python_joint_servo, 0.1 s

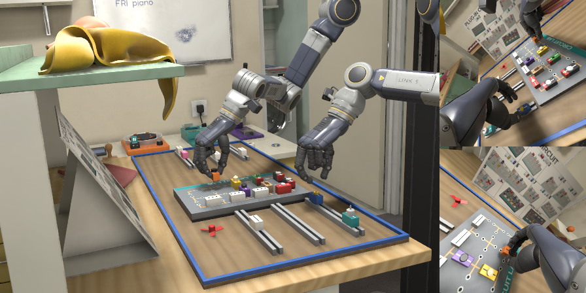R joints 13 37 -58 80 5 -74 46, 560 -38 78, -1 -1 -100, 100 0 -1, 13, tips 15 33 124, 23 61 125, 6 61 125, -10 42 56, -22 42 51. L joints 75 44 -123 124 4 -77 63, 371 144 87, -1 0 -100, -100 0 1, 26, tips 15 -27 124, 24 -67 125, 6 -67 125, -10 -40 66, -21 -39 59. Torso joints 639. Base. Camera 881 1039 424, -29 -92 -24, -95 32 -6
right.servo_j([0.222, 0.651, -1.007, 1.392, 0.085, -1.297, 0.802])
right.gripper.move(0.013)
right.move_thumb(0.015, 0.033, 0.124)
right.move_index(0.023, 0.061, 0.125)
right.move_middle(0.006, 0.061, 0.125)
right.move_ring(-0.010, 0.042, 0.056)
right.move_little(-0.022, 0.042, 0.051)
left.servo_j([1.304, 0.773, -2.145, 2.160, 0.063, -1.344, 1.102])
left.gripper.move(0.026)
left.move_thumb(0.015, -0.027, 0.124)
left.move_index(0.024, -0.067, 0.125)
left.move_middle(0.006, -0.067, 0.125)
left.move_ring(-0.010, -0.040, 0.066)
left.move_little(-0.021, -0.039, 0.059)
torso.move(0.639)
base.move(0.000, 0.000, 0.000)

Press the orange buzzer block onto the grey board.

right.servo_j([0.154, 0.692, -1.001, 1.333, 0.088, -1.286, 0.858])
right.gripper.move(0.001)
right.move_thumb(0.018, 0.054, 0.116)
right.move_index(0.022, 0.050, 0.121)
right.move_middle(0.006, 0.052, 0.121)
right.move_ring(-0.011, 0.042, 0.056)
left.servo_j([1.304, 0.772, -2.143, 2.163, 0.064, -1.347, 1.102])
left.move_index(0.023, -0.067, 0.125)
